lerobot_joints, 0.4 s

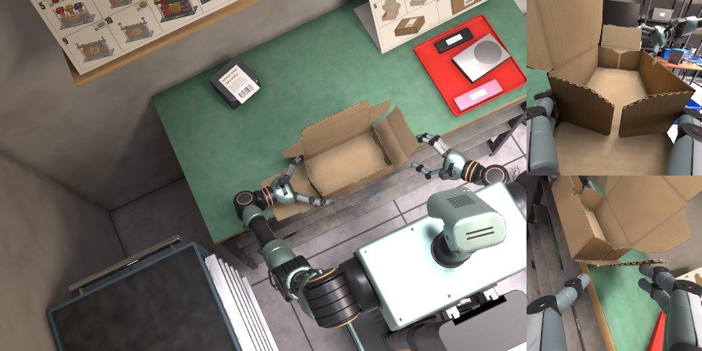R joints -41 18 116 91 -25 -48, 371 -179 906, 77 53 -34, 57 -34 75, 69, tips 0 -43 146, 12 42 146, -12 42 147. L joints 14 11 51 89 -92 -22, 453 109 853, 1 -98 -19, -100 -2 4, 126, tips 0 88 137, 12 -81 143, -12 -81 142. Torso joints 801. Base. Camera -19 260 2571, 30 0 -95, -41 -90 -13
{"right_j1.pos": -40.6, "right_j2.pos": 18.4, "right_j3.pos": 115.8, "right_j4.pos": 91.1, "right_j5.pos": -25.4, "right_j6.pos": -47.7, "right_grip.pos": 54, "right_thumb_x.pos": 0.0, "right_thumb_y.pos": -43.4, "right_thumb_z.pos": 145.5, "right_index_x.pos": 11.5, "right_index_y.pos": 42.2, "right_index_z.pos": 146.5, "right_middle_x.pos": -11.5, "right_middle_y.pos": 42.2, "right_middle_z.pos": 146.9, "left_j1.pos": 14.4, "left_j2.pos": 10.7, "left_j3.pos": 51.0, "left_j4.pos": 88.6, "left_j5.pos": -91.7, "left_j6.pos": -22.3, "left_grip.pos": 100, "left_thumb_x.pos": 0.0, "left_thumb_y.pos": 87.8, "left_thumb_z.pos": 136.8, "left_index_x.pos": 11.5, "left_index_y.pos": -80.7, "left_index_z.pos": 142.9, "left_middle_x.pos": -11.5, "left_middle_y.pos": -80.6, "left_middle_z.pos": 142.0, "t1.pos": 801.1, "forward.pos": 0.0, "left.pos": 0.0, "turn_left.pos": 0.0}

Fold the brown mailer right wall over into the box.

{"right_j1.pos": -40.5, "right_j2.pos": 17.8, "right_j3.pos": 116.1, "right_j4.pos": 89.5, "right_j5.pos": -25.8, "right_j6.pos": -46.6, "right_grip.pos": 54, "right_thumb_x.pos": 0.0, "right_thumb_y.pos": -43.6, "right_thumb_z.pos": 145.5, "right_index_x.pos": 11.5, "right_index_y.pos": 43.5, "right_index_z.pos": 146.5, "right_middle_x.pos": -11.5, "right_middle_y.pos": 42.3, "right_middle_z.pos": 146.9, "left_j1.pos": 15.3, "left_j2.pos": 10.6, "left_j3.pos": 49.3, "left_j4.pos": 88.0, "left_j5.pos": -92.5, "left_j6.pos": -21.8, "left_grip.pos": 100, "left_thumb_x.pos": 0.0, "left_thumb_y.pos": 87.1, "left_thumb_z.pos": 137.6, "left_index_x.pos": 11.5, "left_index_y.pos": -79.6, "left_index_z.pos": 143.8, "left_middle_x.pos": -11.5, "left_middle_y.pos": -79.9, "left_middle_z.pos": 142.6, "t1.pos": 801.1, "forward.pos": 0.1, "left.pos": 0.1, "turn_left.pos": 0.0}
